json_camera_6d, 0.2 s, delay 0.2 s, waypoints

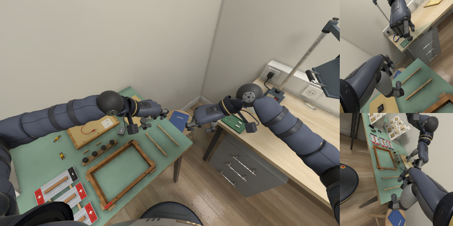R 114 72 564, -12 61 78, -99 -5 -12, 26, tips 18 18 106, 16 76 108, 6 44 75, -10 40 66, -21 39 59. L -57 41 588, 10 57 82, -84 48 -23, 26, tips 17 -18 106, 16 -75 107, 6 -43 74, -10 -40 66, -21 -39 60. Base. Camera 676, 0 -62 -79
{"right": {"position": [0.114, 0.072, 0.564], "rotation": [0.031, 0.787, -0.616, -0.992, -0.051, -0.115], "gripper": 0.026, "thumb": [0.018, 0.018, 0.106], "index": [0.016, 0.076, 0.108], "middle": [0.006, 0.044, 0.075], "ring": [-0.010, 0.040, 0.066], "little": [-0.021, 0.039, 0.059]}, "left": {"position": [-0.057, 0.041, 0.588], "rotation": [0.529, 0.666, -0.525, -0.843, 0.485, -0.234], "gripper": 0.026, "thumb": [0.017, -0.018, 0.106], "index": [0.016, -0.075, 0.107], "middle": [0.006, -0.043, 0.074], "ring": [-0.010, -0.040, 0.066], "little": [-0.021, -0.039, 0.060]}, "base": [0.000, 0.000, 0.000]}

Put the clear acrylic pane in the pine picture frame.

{"right": {"position": [0.109, 0.072, 0.562], "rotation": [0.032, 0.786, -0.617, -0.991, -0.053, -0.120], "gripper": 0.011, "thumb": [0.016, 0.020, 0.103], "index": [0.016, 0.076, 0.108], "middle": [0.006, 0.043, 0.074], "ring": [-0.010, 0.040, 0.066], "little": [-0.022, 0.039, 0.059]}, "left": {"position": [-0.053, 0.042, 0.586], "rotation": [0.533, 0.663, -0.526, -0.840, 0.490, -0.233], "gripper": 0.023, "thumb": [0.021, -0.020, 0.104], "index": [0.016, -0.075, 0.107], "middle": [0.006, -0.043, 0.074], "ring": [-0.010, -0.039, 0.068], "little": [-0.022, -0.039, 0.059]}, "base": [0.000, 0.000, 0.001]}
